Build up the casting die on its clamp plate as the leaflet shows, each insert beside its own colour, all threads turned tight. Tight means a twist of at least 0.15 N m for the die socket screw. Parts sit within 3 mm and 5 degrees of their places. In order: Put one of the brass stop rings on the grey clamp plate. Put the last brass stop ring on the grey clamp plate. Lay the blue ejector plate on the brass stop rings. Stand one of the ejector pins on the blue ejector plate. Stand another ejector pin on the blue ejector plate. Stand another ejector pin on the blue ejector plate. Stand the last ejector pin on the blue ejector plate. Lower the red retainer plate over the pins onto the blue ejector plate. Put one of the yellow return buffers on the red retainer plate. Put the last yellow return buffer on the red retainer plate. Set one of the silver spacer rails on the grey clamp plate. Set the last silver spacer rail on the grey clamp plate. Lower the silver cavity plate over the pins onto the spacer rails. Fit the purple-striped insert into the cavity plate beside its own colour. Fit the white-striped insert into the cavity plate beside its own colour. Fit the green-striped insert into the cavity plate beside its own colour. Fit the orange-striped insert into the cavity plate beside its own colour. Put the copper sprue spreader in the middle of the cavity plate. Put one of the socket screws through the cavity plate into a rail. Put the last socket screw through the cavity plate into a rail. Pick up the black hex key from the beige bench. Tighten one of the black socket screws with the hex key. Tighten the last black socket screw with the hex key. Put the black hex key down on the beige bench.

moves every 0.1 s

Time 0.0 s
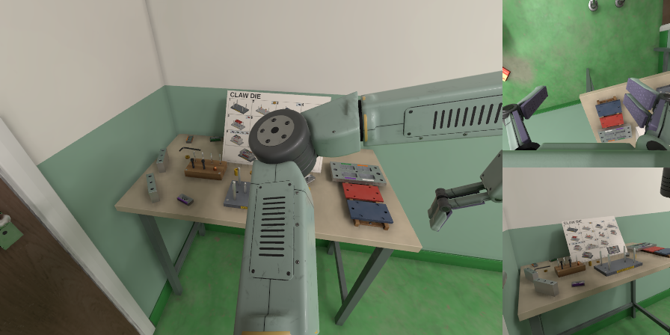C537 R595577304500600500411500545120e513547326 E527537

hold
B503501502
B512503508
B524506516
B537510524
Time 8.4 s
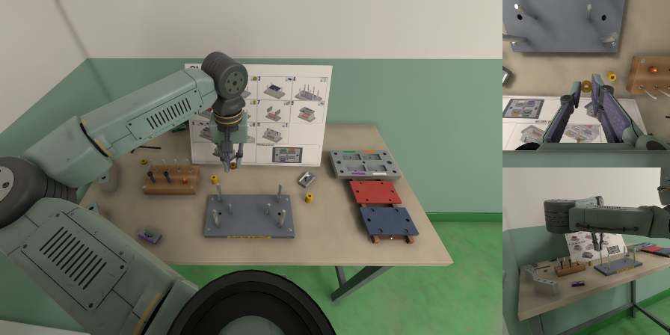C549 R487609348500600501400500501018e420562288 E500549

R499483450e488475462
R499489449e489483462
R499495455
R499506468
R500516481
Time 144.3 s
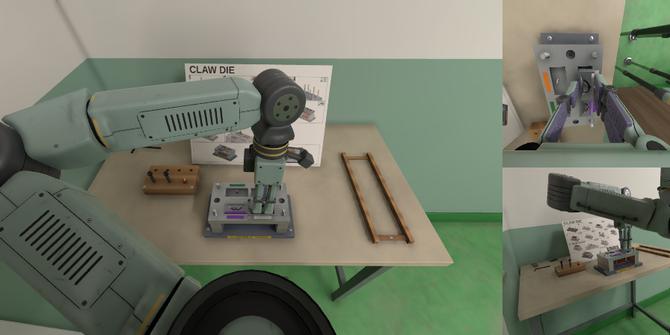C549 R506606317494599488499488401026e426546290 E500549

hold
hold
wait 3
R500501500
R501502500
R501502500
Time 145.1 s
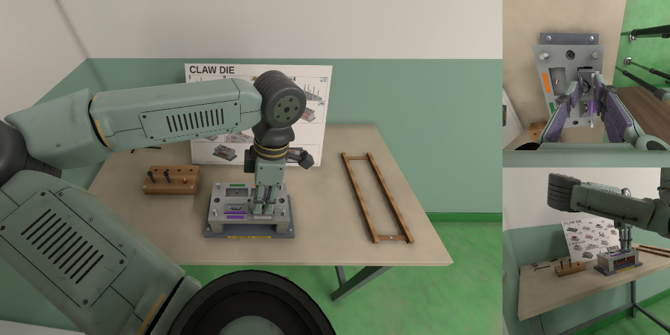C549 R506606317494599488499487401026e426546290 E500549

R500502500
R501502501
R502501503
R502501503
R501501501501500500500
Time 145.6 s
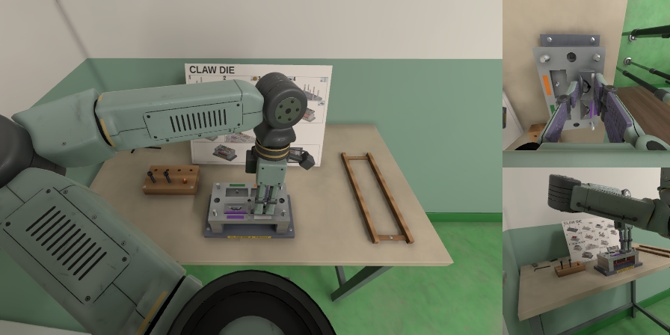C549 R507607317494599487499487401026e426546292 E500549

R500502500504500498500
R500503499507500497500
R499504499507500497500
R499504499506500497500
R499503499505500497500
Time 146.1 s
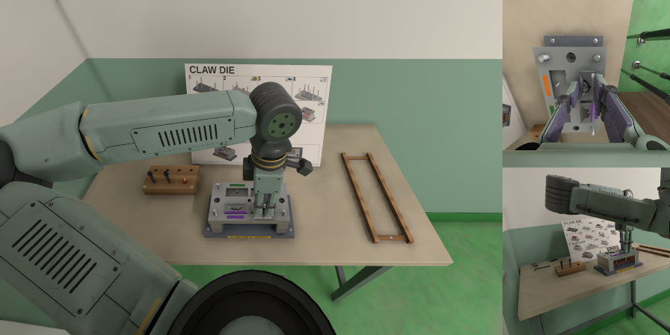C549 R506609316498600497499497400026e423548286 E500549

R499502499
R500501500501500500500
hold
R500500500
hold
R500501500500500500510
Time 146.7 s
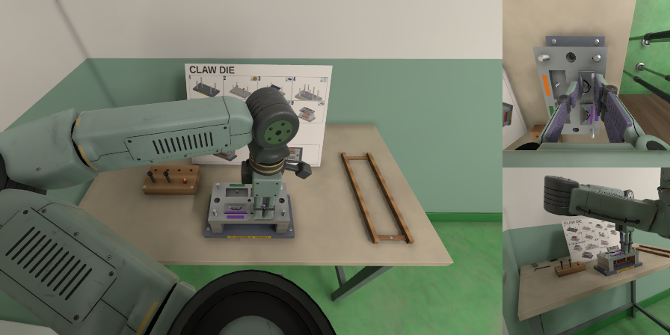C549 R506610316500600500499500400026e422549285 E500549

R500500500500500500508
hold
hold
hold
hold
R499488500500500500538
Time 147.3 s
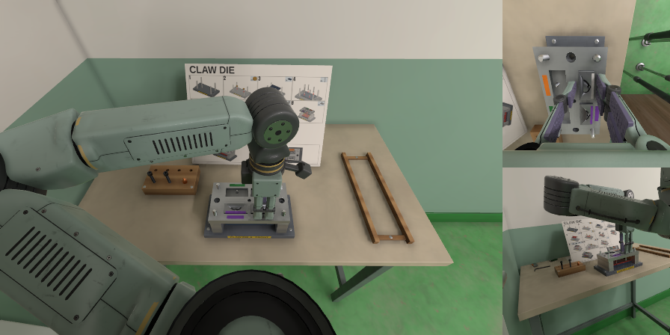C549 R506610316500600500499500400034e422549285 E500549

R497477501500501500500
R488475506500506501500
R476481512500511502500
R464491519501516503500
R455499523501520505500e488514481
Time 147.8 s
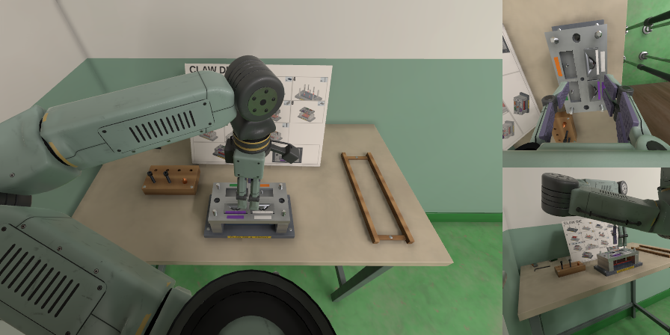C549 R497600321497600501484501401063e419550279 E500549

R451502525501522505500e491502475
R452504525501522505500e491501475
R451504525502522505500e492507479
R451505526503522505500e494501477
R451504526504522505500e495499477
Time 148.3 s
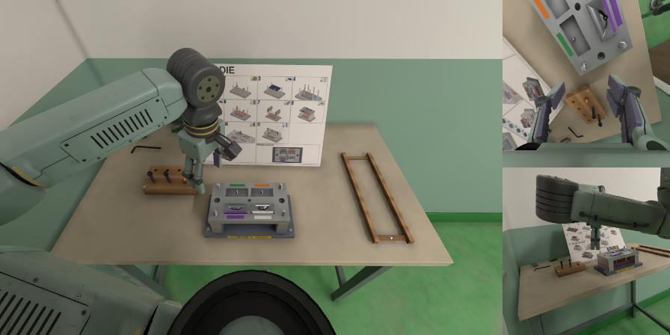C549 R470602335491599506445500416072e414553266 E500549

R451504525504523505500
R452504525504522504500
R452505527504522503500
R453505529504522503500
R455506531505521504500
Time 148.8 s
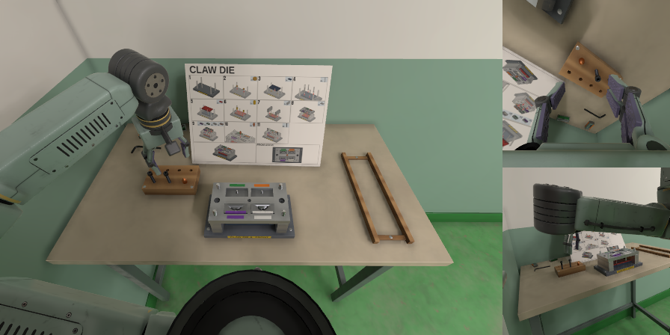C549 R444604349490598517416500446072e411560259 E500549

R461507537505519503500
R468508543504517502500
R478510549503514502500
R487511551503510502500
R494512554503507501500
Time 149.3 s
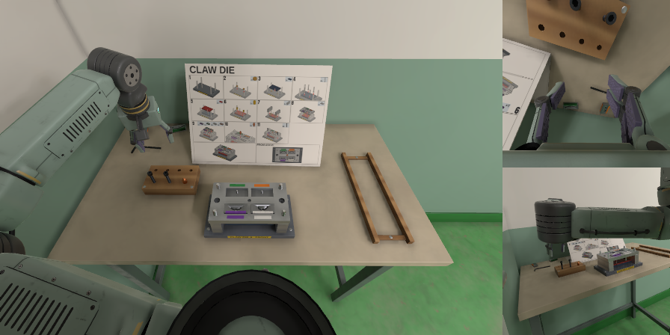C549 R429609373493597525404500472072e413566271 E500549

R498512554503506501500
R501512555503505501500
R502512555502504501500
R504515549502503501500
R507518543502502501500
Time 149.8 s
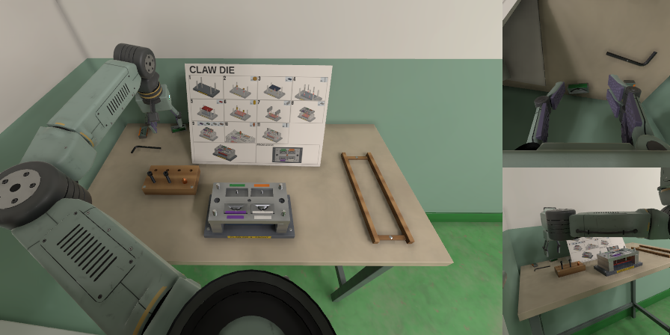C549 R429616401495596527402501481072e423569295 E500549

R507516533
R507513524
R504507513
R502502504
hold
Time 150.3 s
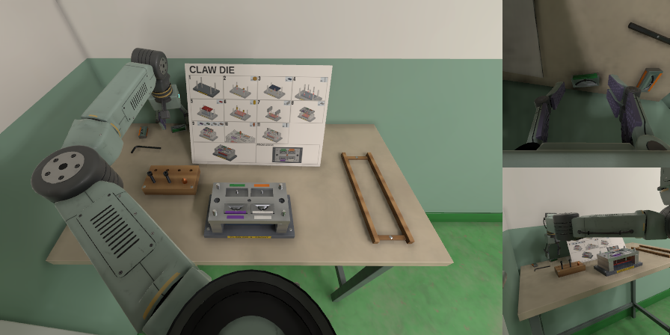C549 R431621411495596528402500482072e429572304 E500549

hold
hold
hold
hold
R500509504
R500517507
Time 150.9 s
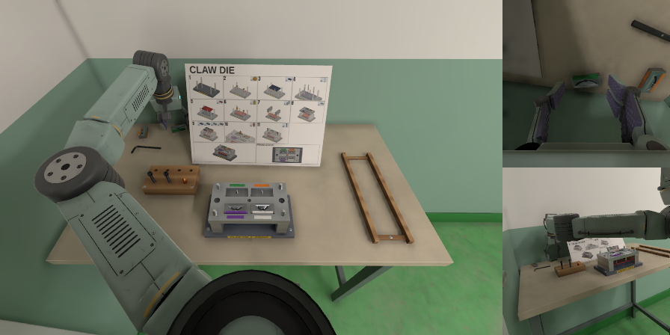C549 R431624413495596529402500482072e430572305 E500549

R500518506
R499512504
R499505502
hold
hold
R500500500501500500475
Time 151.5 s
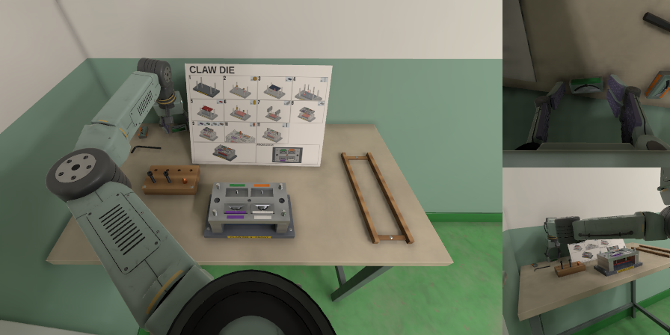C549 R431628414495596529402500482072e431575306 E500549

hold
hold
hold
hold
hold
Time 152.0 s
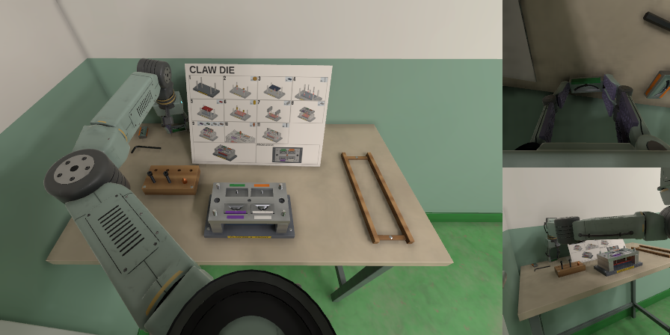C549 R431628414495595529402500482057e431575306 E500549

hold
hold
R499495498
R498489494
R495480484500498500500
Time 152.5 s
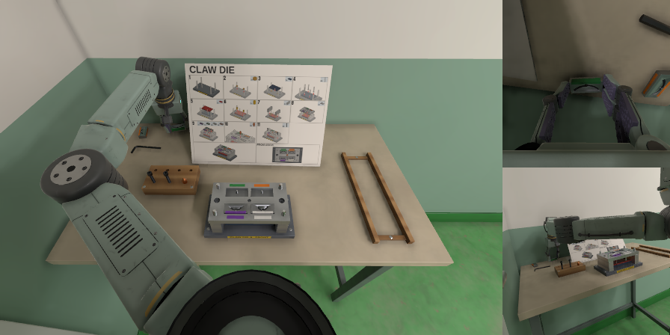C549 R430626413495595529402500482056e430574304 E500549

R493473474499495500500
R493472464499489500500e480490469
R494475455500482500500e478488465
R495478451500478499500e480485463
R496478449499476499500e483485462
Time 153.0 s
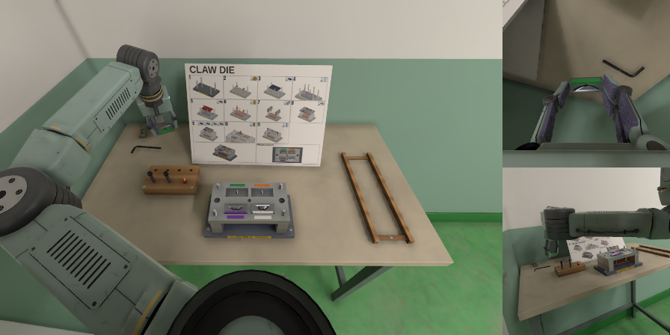C549 R427613392487595527410500457056e419567287 E500549

R497480449499474499500
R499483447499471499500
R502488446499467500500
R505492446499463500500
R508495445499460499500
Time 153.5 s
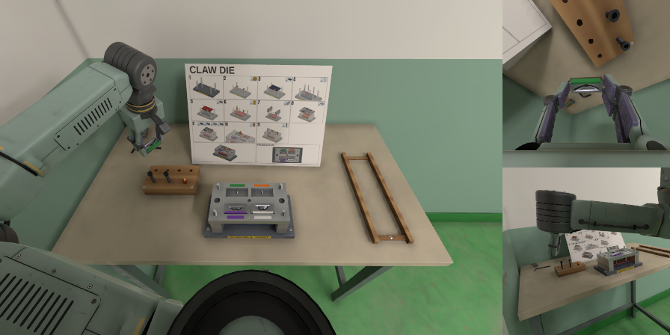C549 R427605363474595516448501415056e413559269 E500549

R509497446499459499500e500477476
R510500447499458499500e502474477
R512504448499458499500
R515513453499458500500
R519523458499458500500
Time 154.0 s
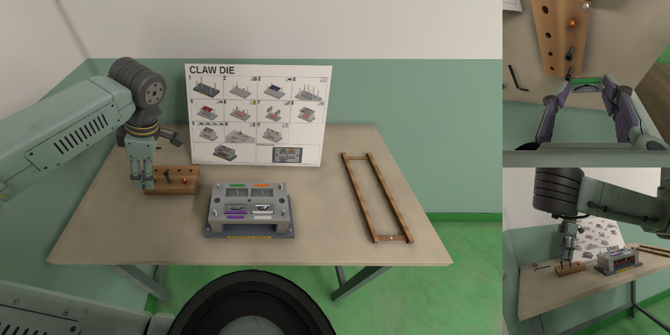C549 R433607335471596494523501403056e413551257 E500549

R522532464499459500500
R521537471499463500500
R515535482499476500500
R508530491500488499500
R503520497500496499500
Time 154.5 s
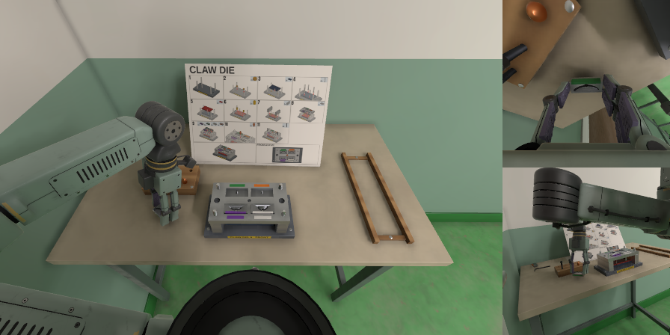C549 R442625322478595479569500428056e411556256 E500549

R501512499
R500505500
R500501500
hold
hold
R500500500500500500510
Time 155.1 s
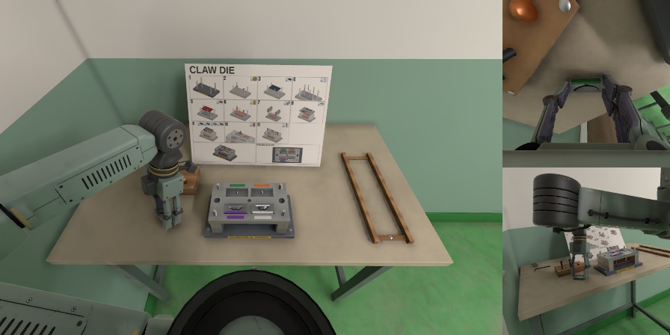C549 R442628322479596479570500429056e411558257 E500549

hold
hold
hold
hold
hold
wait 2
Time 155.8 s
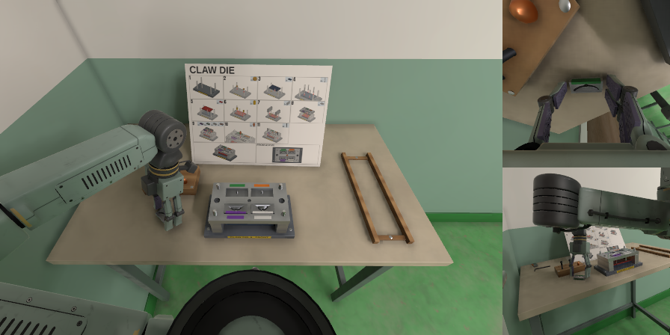C549 R442628322479596479570500429066e411558257 E500549

R500493500
R500486500
R500489500
R500497500
hold
hold
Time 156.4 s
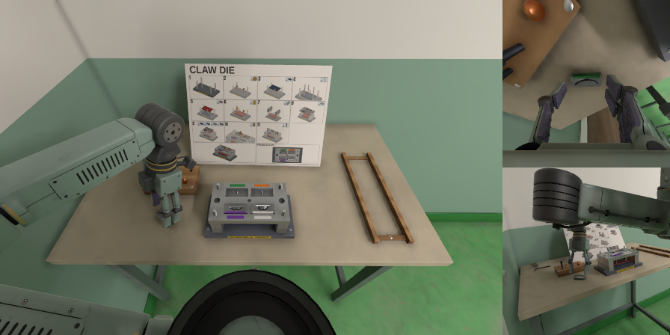C549 R442625322479596479570500429066e412556256 E500549

R500496500501506499472
R499493500502513498500
R499493500503523497500
R499495500503532495500
R499496500503536493500
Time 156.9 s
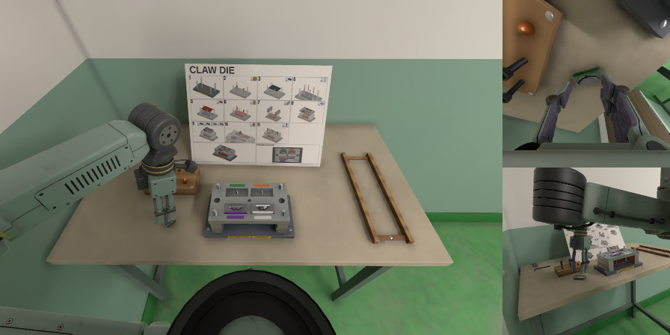C549 R442622322479597490543500410046e411557249 E500549

R499497500502538492500
R500498500501538492500e498518478
R499498500500539493500
R499499499499540493500
R499499499497538493500
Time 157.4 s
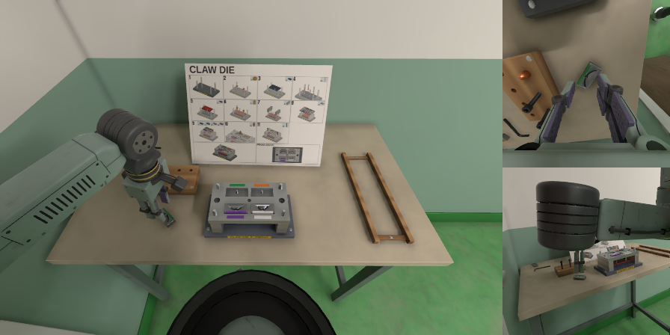C549 R442620322491600503471500404038e410565238 E500549

R500500499497534494500
R500502499497528495500
R500504499498518497500
R500506500499509499500
R500505500499504500500
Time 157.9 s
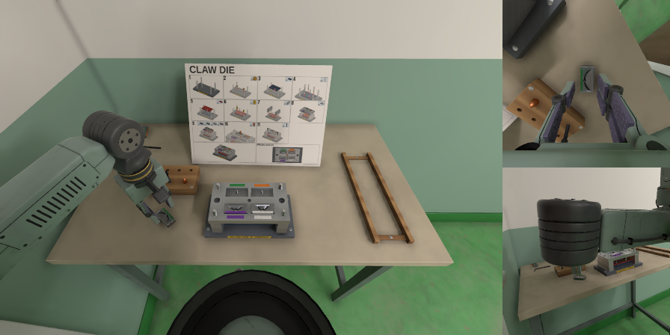C549 R441622321500600501433500426038e410570237 E500549

hold
hold
hold
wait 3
R500506499500499499500
R500512498
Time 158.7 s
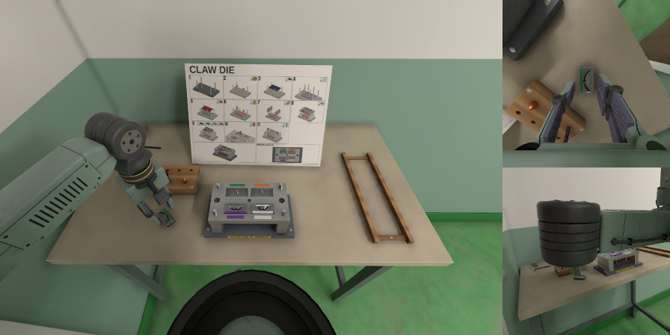C549 R441623321500600500433500426038e409570237 E500549

R500513499
R500510500
R500506500
hold
hold
hold
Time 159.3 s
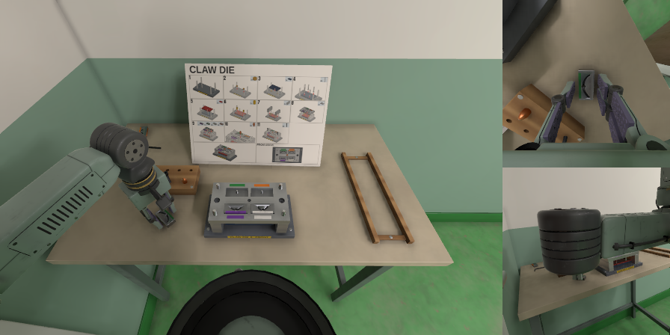C549 R441628321501600500433500426038e409573236 E500549

R500500500500500500480
hold
hold
hold
hold
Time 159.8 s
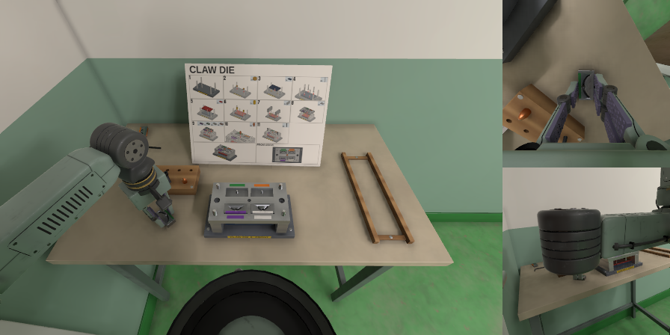C549 R441628321501600500433500426026e409573236 E500549

hold
hold
R500500500500500500490
hold
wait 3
R501488500
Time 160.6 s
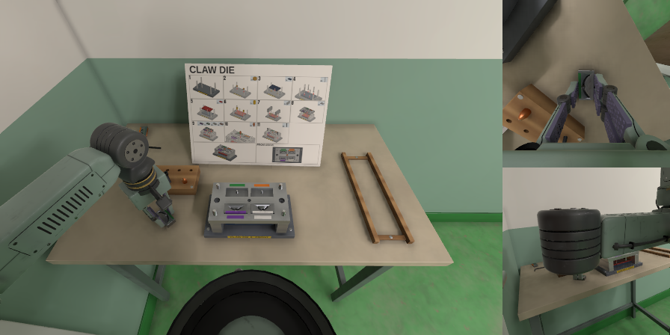C549 R441628321501600500433500426026e409573236 E500549

R503475500500499500500
R512466502501495499500
R524464504501489498500
R537468505501484497500
R546473507502481497500
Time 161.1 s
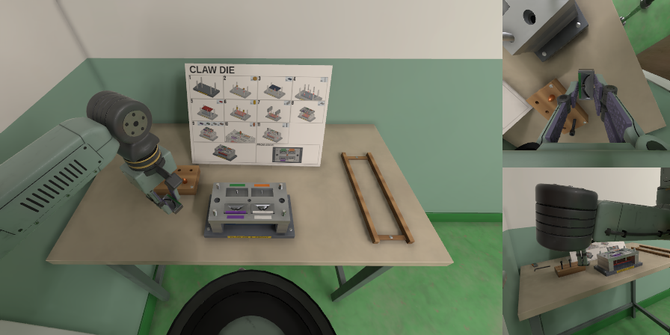C549 R452611322503600502445503416026e410563241 E500549

R549479508502480497500
R551482508502479496500
R552484508503478496500
R550486508504478496500
R547492507504480497500
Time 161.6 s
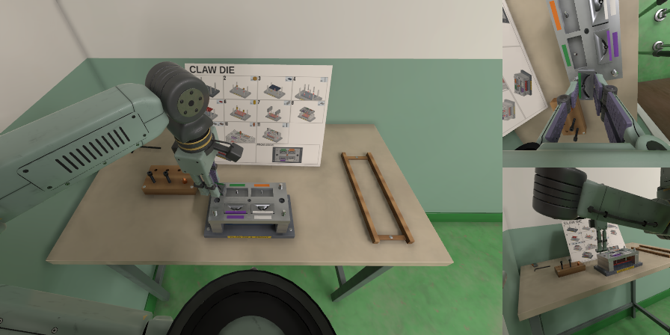C549 R479601326506599509483510402026e413550256 E500549

R538500506503484498500
R522510504501490498500
R509516502
R502512501501499499500
hold
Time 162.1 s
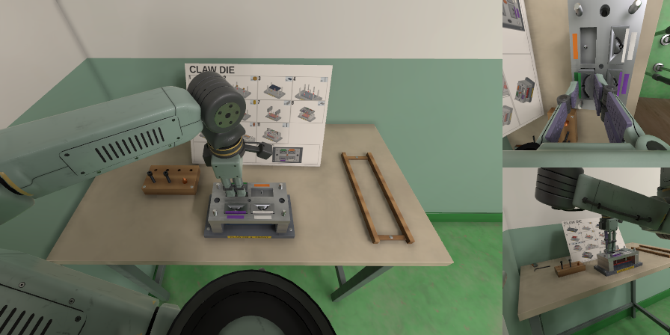C549 R490606328506599512499512401026e416546264 E500549

hold
hold
hold
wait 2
R500501499
R500502499
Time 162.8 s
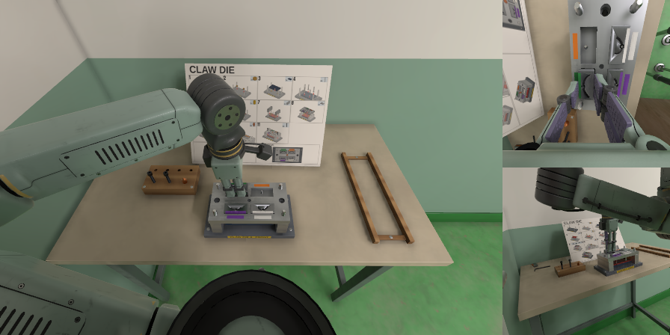C549 R490606328506599513499513401026e416546264 E500549

R500503499
R500503500
R499502499
R498501498
R498501498
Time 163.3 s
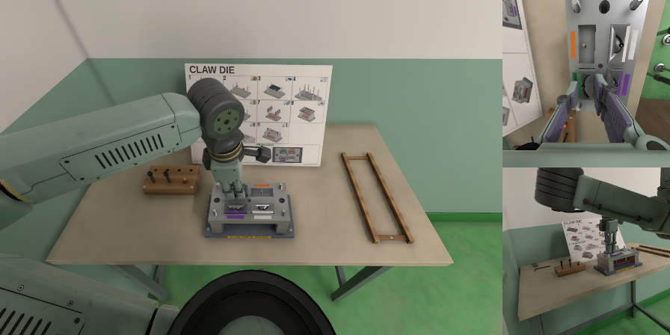C549 R490607327507599513499513401026e415547263 E500549

R499501499499500500500
R499502500496500502500
R500503501494500503500
R501504502493500504500
R501504502494500504500
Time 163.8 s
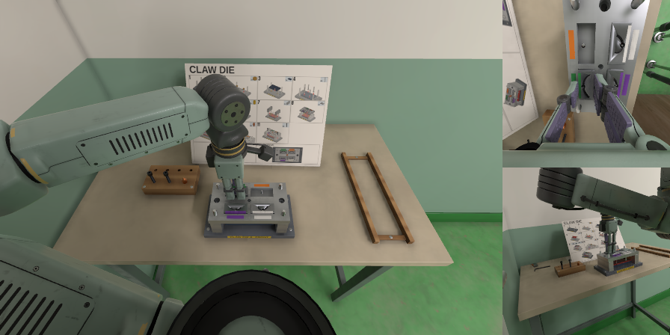C549 R490609328502600504499504400026e417545269 E500549

R500503501495500503500e504500514
R500503501497500501500e500508510
Re499507505
hold
hold
R500501500500500500510
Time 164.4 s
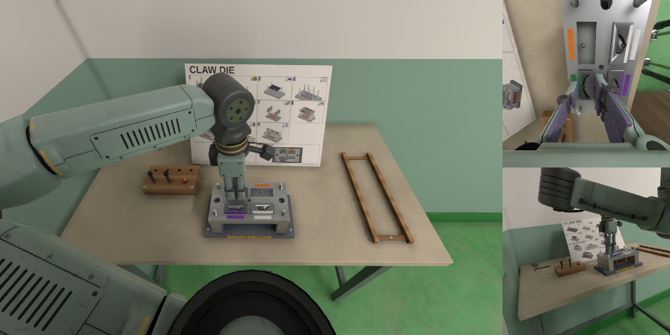C549 R490610328501600500499500400026e418546273 E500549

R500501500500500500508
hold
hold
hold
hold
R500488500500500500506
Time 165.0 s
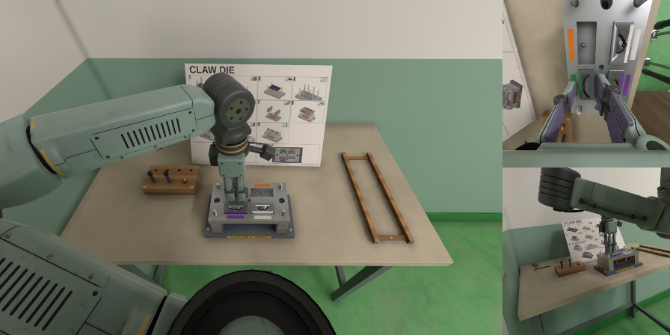C549 R490610328500600500499500400033e418546273 E500549

R498477501500499500500
R487476505500492498500
R474481510500485497500
R462490516500478496500
R455499520501473495500
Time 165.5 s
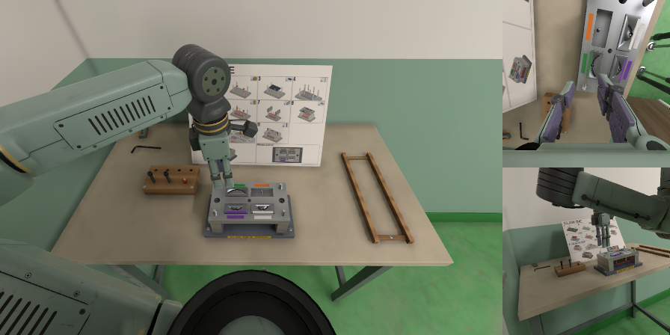C549 R480600333504600501519500402040e417544266 E500549

R450503522502470495500
R450504521502470496500
R451505521503471497500
R451505522504472497500
R451505522504472497500
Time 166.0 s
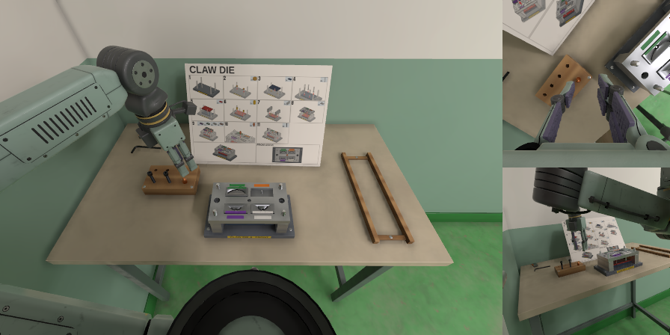C549 R453602345511599509569500427040e413548255 E500549

R451505522504471497500
R453506524504472498500
R453506529505473499500
R457507533505475499500
R459509536505477500500
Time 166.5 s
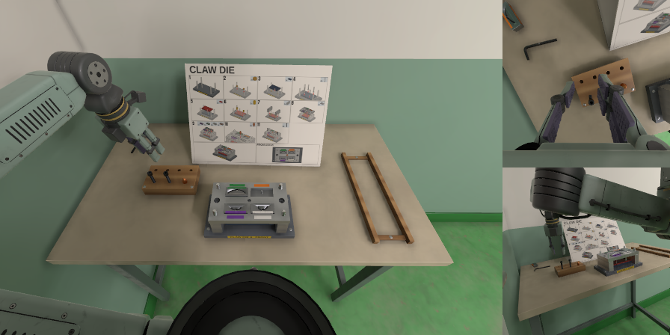C549 R427605359508597521596499471040e413551256 E500549

R463510539505480500500
R467510542504482500500
R470510544504484501500
R473511546504486502500
R475512546504487501500
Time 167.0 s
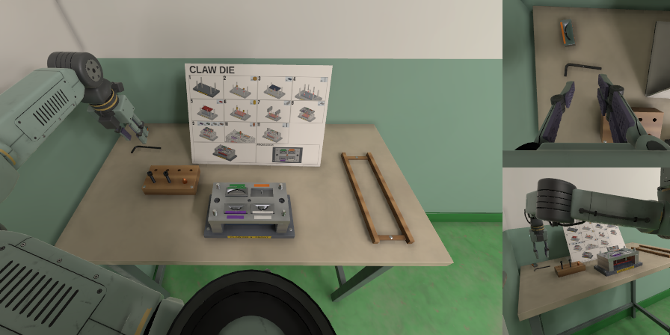C549 R408611381500596529600499504040e415556274 E500549

R476513548504488501500
R483516542502492501500
R489518537502496502500
R495518529
R498514522501500501500
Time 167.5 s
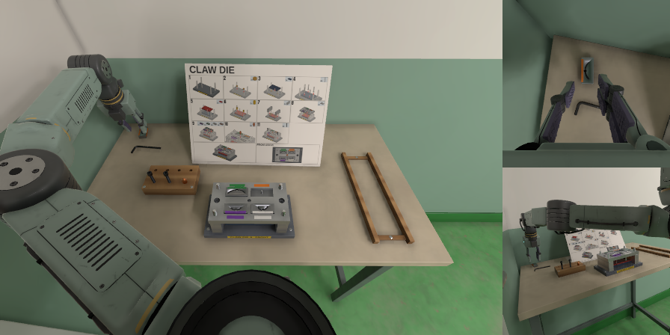C549 R399620402495595532598499518040e424564295 E500549

R500508513
hold
hold
hold
hold
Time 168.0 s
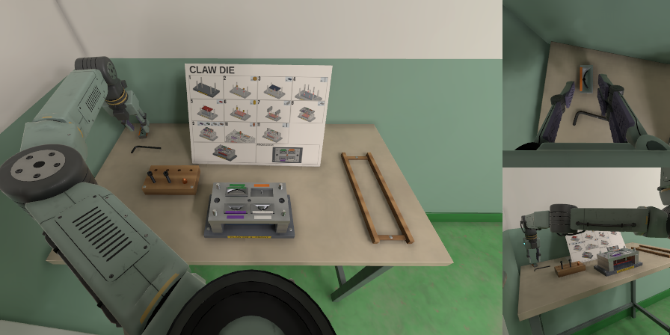C549 R399622405495595532598500517040e426565298 E500549

hold
hold
R500508504
R499515508
R499516508
R500511505
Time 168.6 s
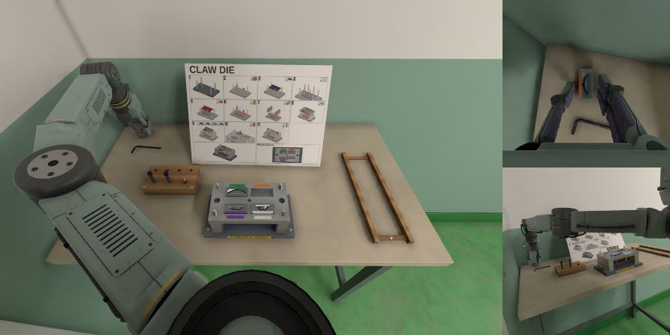C549 R399627408495595532599500517040e428568301 E500549

R500506501
hold
hold
hold
R500500501500499500477
hold
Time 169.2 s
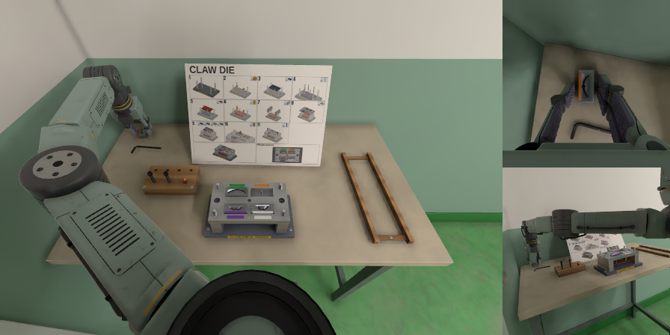C549 R399628408494595532598500518039e428569302 E500549

R500500500
hold
hold
hold
hold
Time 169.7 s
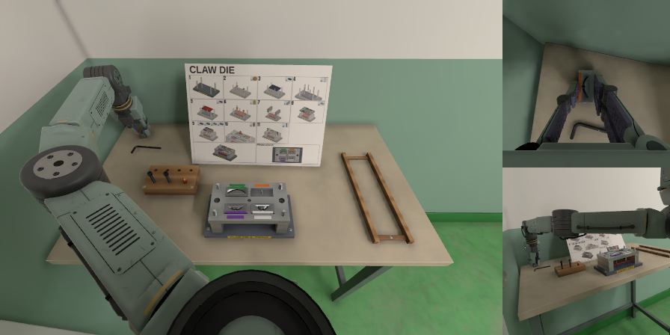C549 R399628408494595532598500518026e428569302 E500549

hold
R501494497
R502488493
R504480484500501500500
R508476474500504500500
R515476465500511500500
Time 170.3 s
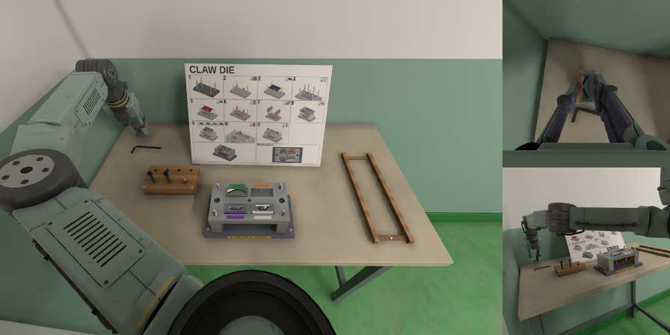C549 R401621402494594532599500516026e423564293 E500549

R522479457500519499500
R526482454499525499500
R528483454499527499500
R530484455499527499500
R531485456499528499500
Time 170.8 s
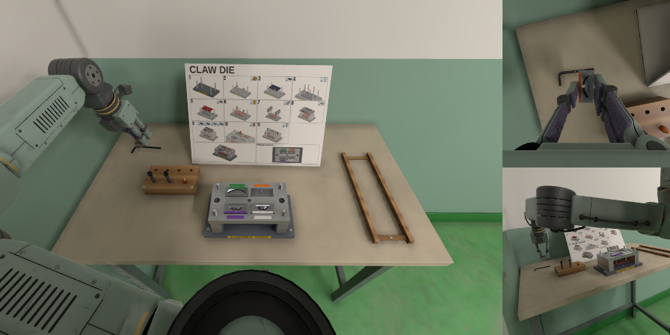C549 R415611378508594532596501473026e413559268 E500549

R534487459499529499500
R540490462500531499500
R546494469500533499500
R549498476499533499500
R552502482499534500500
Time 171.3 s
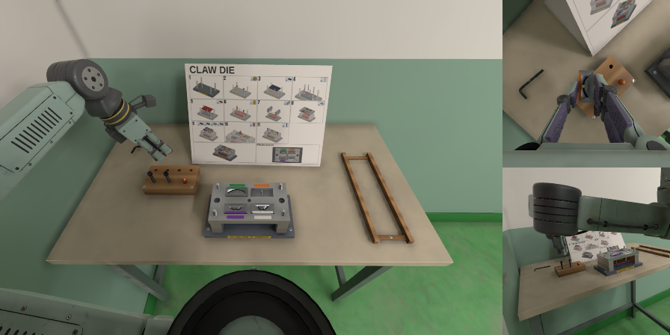C549 R437607359524595522566500425026e411561257 E500549

R554504486500533500500
R556506488500532499500
R555509490499529499500
R553514494499524499500
R551518498500518500500
